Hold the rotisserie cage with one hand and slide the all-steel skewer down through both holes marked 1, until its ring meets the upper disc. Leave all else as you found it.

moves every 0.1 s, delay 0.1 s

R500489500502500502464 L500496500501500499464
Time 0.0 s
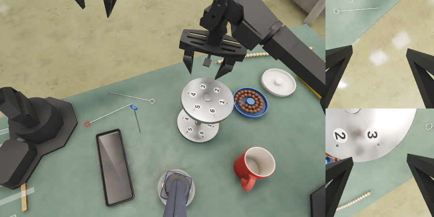C562 R530607334501600499405502530066 L462576357499600499405499530066

R502486498500496504500 L501498499501502499500
R506481495498490506500 L502503497500504500500
R511474492496481511500 L504509495500509500500
R516464490495473517500 L506516492499514501500
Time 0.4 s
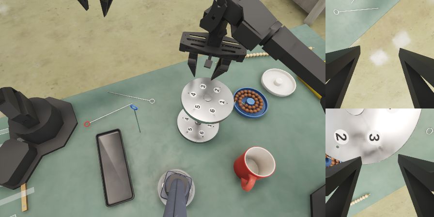C562 R531607332499600494402501520036 L462577356498600499406499534038

R518459489496468522500 L508521490499520500500
R518459489496466525500 L509524488500524500500
R516461488498467527500 L509525488500526498500
R515463488499467529500 L510524487501527498500
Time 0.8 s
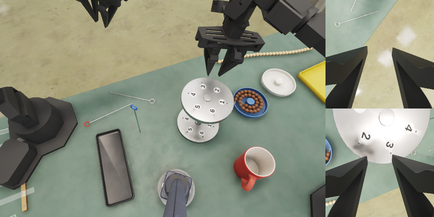C562 R537600329481597483404478483030 L465585353497600498417498556030

R514464488502469531500 L509521488501527497500
R513465488504470532500 L509519488502527496500
R512465488507473533500 L509518489502528495500
R512466488509474534500 L509518490502528495500
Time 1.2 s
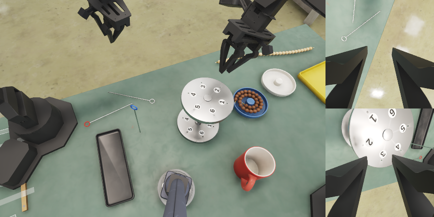C562 R541594326460587473428451451030 L468593350498600499438499578030

R511466487511477535500 L509518489502528495500
R512466487514479536500 L508519489502527495500
R512466487516482537500 L508519488502527495500
R513465487519484537500 L508520489502528496500
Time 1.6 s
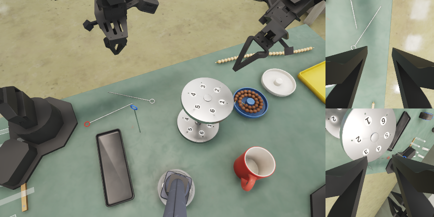C562 R544588323438572469465439429030 L470601346501600500466500594030

R513465488521488536500 L509520489502527496500
R514465489523491535500 L509521489502526497500
R515465489525494534500 L509522490501524498500
R516465489527497533500 L509524490501522500500
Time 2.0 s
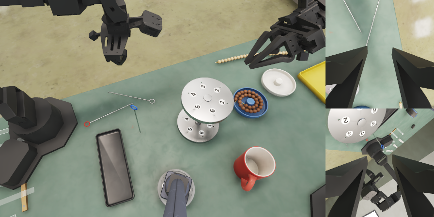C562 R549581320419552473498451413030 L473608343503600501495499600030

R517465488528500531500 L508524491500518501500
R518464488529503529500 L507523492499514502500
R518465487527505524500 L506520494499510503500
R519465487523506519500 L504517495498506504500
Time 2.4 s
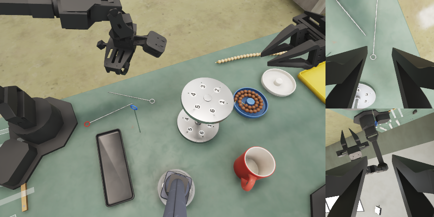C562 R554573317406531486509482402030 L475616341501600500513500599030

R518468487517506513500 L503514496498503504500
R517472488512505508500 L502511497
R513478491508504505500 L502508498499501502500
L502504498
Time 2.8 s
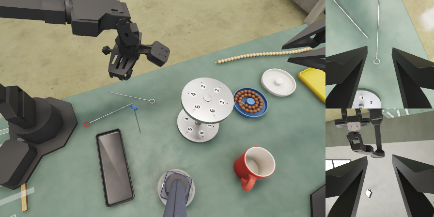C562 R559566314403523495505497400030 L476620340497600498515502599030

hold
hold
R501491497 L501500499500500500496
L502507499
L504515499
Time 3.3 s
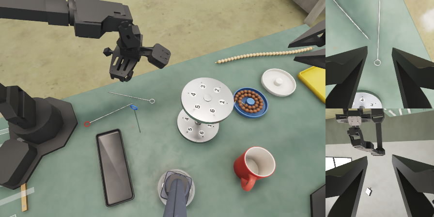C562 R560566313403522495504498400030 L476621340496600498515503599030

L505527499500499499500
L506535499500498499500
L507538498500497500500
L507538498500497500496
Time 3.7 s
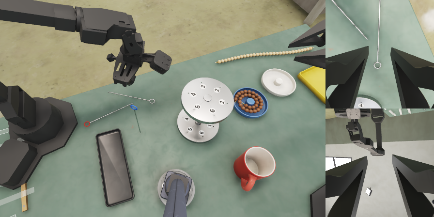C562 R560566313403522495504498400030 L477628340496600498514503599026

L506534497
L505531498
L504526498
L503522498
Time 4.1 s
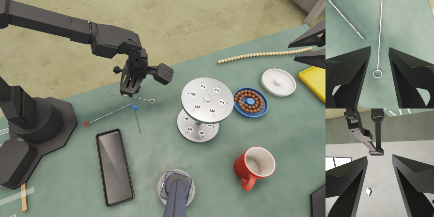C562 R560566313403522495504498400030 L479641339495600497512503599022

L502517498
L502513499500500499497
L502508499500500499497
hold
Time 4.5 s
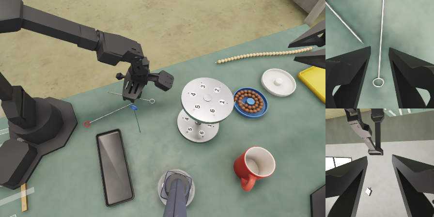C562 R560566313403522495504498400030 L479646339495600497512503599019

L501501499
hold
R501491497
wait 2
L502500500
L503502501
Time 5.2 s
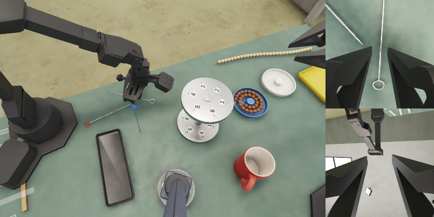C562 R560565313403522495504498400030 L479647339495600497512503599019

L505503502
L507503502
L507503502
L508502502
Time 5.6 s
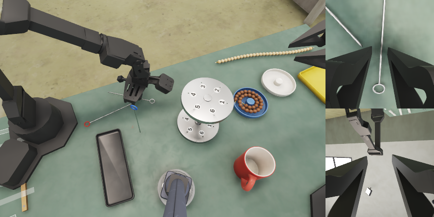C562 R560565313403522495504498400030 L479649339494600497512504599019

L508502502
R500494499502500501500 L503496501
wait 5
L503496501501500498481
hold
hold
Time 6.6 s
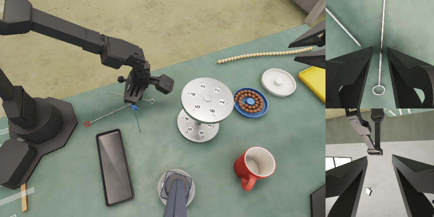C562 R560565313403522495504498400030 L479649339494600497512504599009

hold
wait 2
L503494501
L503489502
L502481502
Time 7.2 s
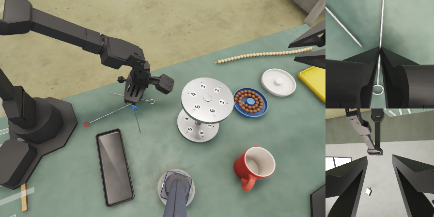C562 R560565313403522495504498400030 L479649339494600497511504599002

L503471501
L505464502
L507468502
hold
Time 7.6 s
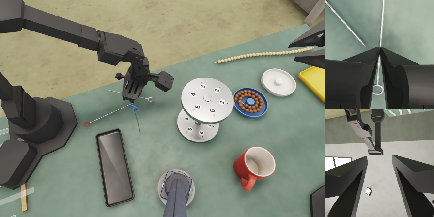C562 R560565313403522495504498400030 L478643339493600497511504599002

hold
hold
L507478502500499492500
L507466501499498486500
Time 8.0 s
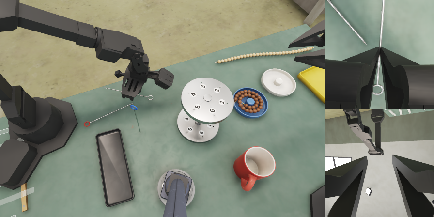C562 R560565313403522495504498400030 L478642339493600496511504599002

L507451502497497478500
L505443502495495473500
L505439501494494469500
L506439501494494467500
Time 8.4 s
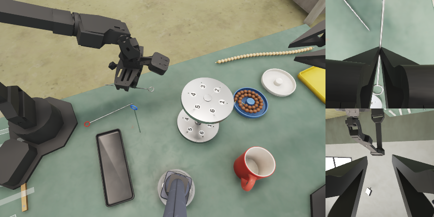C562 R560565313403522495504498400030 L480627339517598491509507599002

L506439500495495466500
L506440500496495466500
L506441499497495466500
L508442498498496466500
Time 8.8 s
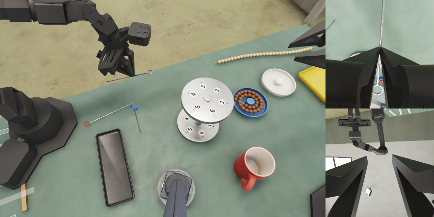C562 R560565313403522495504498400030 L482609339550585487508510599002

L510442496499497466500
L513441494499498466500
L517440493500500466500
L522440492500501467500
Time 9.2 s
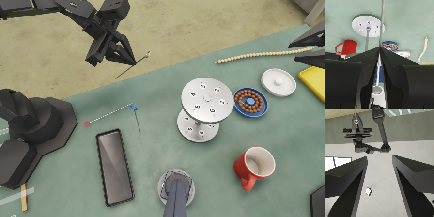C562 R560565313403522495504498400030 L485593337577563487511508599002

L527442491499503469500
L532445489498504470500
L539448486497506472500
L547452484495507475500
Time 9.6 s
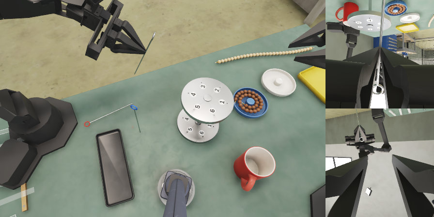C562 R560565313403522495504498400030 L494578334592536482518504598002

L553458481494507478500
L558464479493507480500
L562469478493506483500
L565473479493506485500
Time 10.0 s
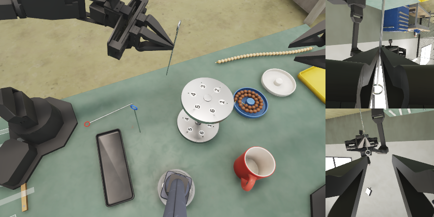C562 R560565313403522495504498400030 L511569327595515472528505596002

L564478480494506488500
L561483480495506491500
L555489481496505494500
L550494482498505496500
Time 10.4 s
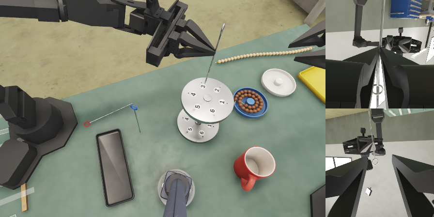C562 R560565313403522495504498400030 L530566320594505465535508594002

L541499485499505497500
L533503488500504499500
L523505492499503500500
L514504495
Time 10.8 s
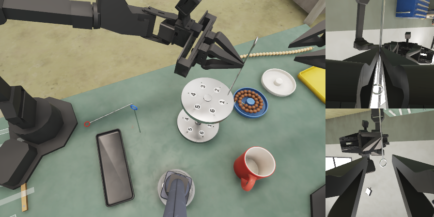C562 R560565313403522495504498400030 L542570316592506461539509592002

L508501497
L504495499500500498500
L502491499500500498500
L501489498
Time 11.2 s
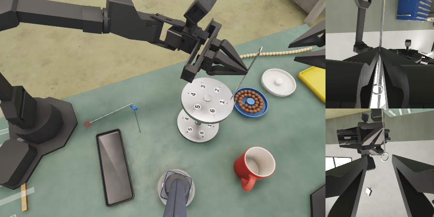C562 R560565313403522495504498400030 L544573316592507460539510592002

hold
R499494499501500501490
R494495498
R487496497502499501500
R479497495502498501500
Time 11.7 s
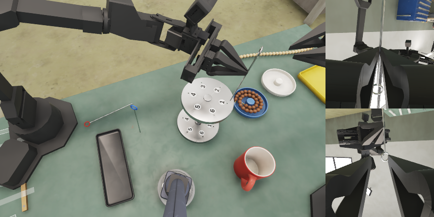C562 R559566313403523495504498400020 L544573316591507460539510592002

R473499495502496500500
R471498496
R471497497503497501500
R474496498
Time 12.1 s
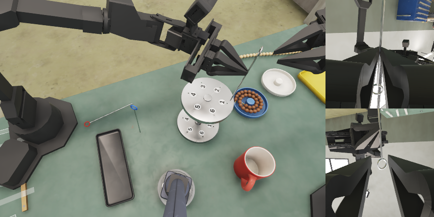C562 R551567311403524492508498400020 L544573316591507460539510592002

R477495499
R480493500
R482492501
R485491501
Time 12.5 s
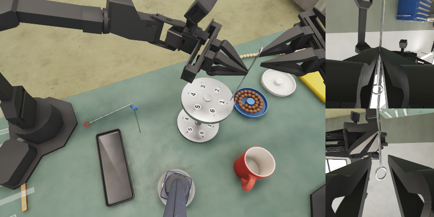C562 R545568311403524491509499400020 L544573316591507460539510592002

R488491500
R492491500
hold
hold
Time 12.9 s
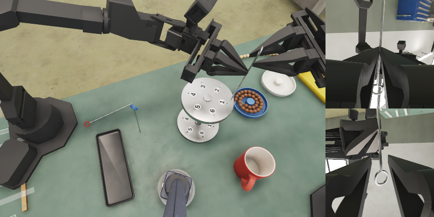C562 R541568310403524491509499400020 L544573316591507460539510592002

hold
R500489500
R501486500
R503485500
R504485499
R504486499
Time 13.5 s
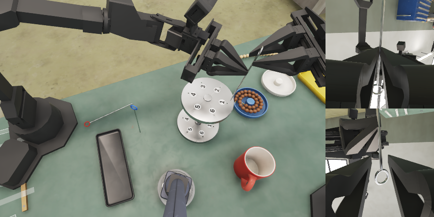C562 R542567311403524491509498400020 L544573316591507460539510592002

hold
hold
hold
R501486498503500502480
hold
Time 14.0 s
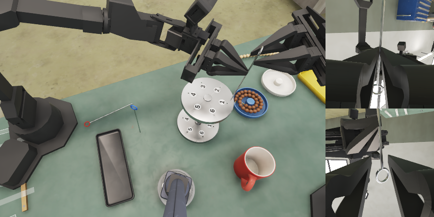C562 R542567311403524491509498400017 L544573316591507460539510592002

hold
hold
R502486498503500502500
hold
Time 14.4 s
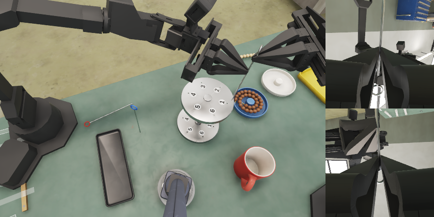C562 R542567311403524491509498400002 L544573316592507461539510592002

hold
hold
L500490498500501498536
hold
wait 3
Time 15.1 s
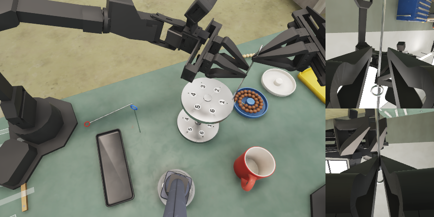C562 R542567311403524491509497400002 L544573316591507460539511591023

hold
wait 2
L495490502500499498500
L485491508500498499500
L473494516495496501500
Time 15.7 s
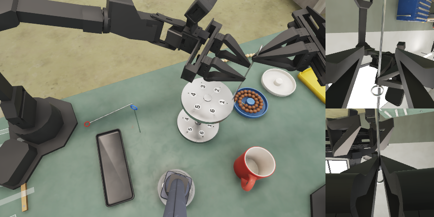C562 R542567311403524491509498400002 L544573316591508460539511591038

L462494526486495503500
L457497531474495506500
L457504534462497509500
L459510534454498511500
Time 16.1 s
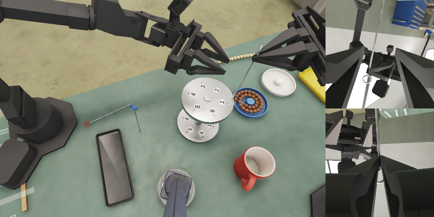C562 R542567311403524491509498400002 L532578325593508463532536588038

L462512534449500512500
L465512532448501511500
L469513530449501511500
L473519527453501510500
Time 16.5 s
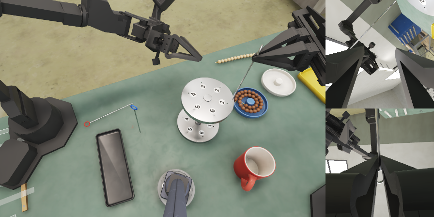C562 R542567311403524491509498400002 L521583336592501461521583552038

L477521525457501510500
L482523521463502509500
L488525516468502508500
L496527508475503507500
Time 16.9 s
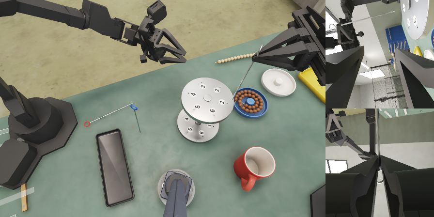C562 R542567311403524491509498400002 L515592343592495460510599510038

L504528499483504506500
L512527491489505505500
L520524485494507504500
L526517481497508502500
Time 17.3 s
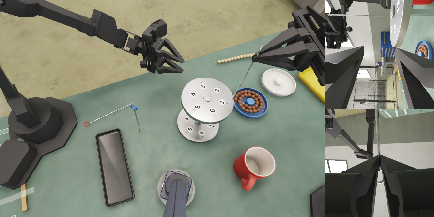C562 R542567311403524491509498400002 L517603342590496457501600494038

L528510480500508499500
L526504481501508497500
L522499485502506497500
L517495490502504496500
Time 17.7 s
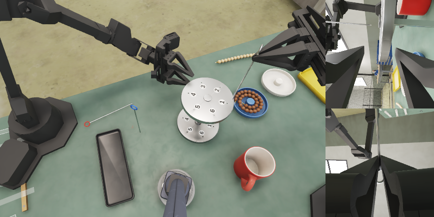C562 R542567311403524491509498400002 L524607336586497450499600492038

hold
hold
hold
hold
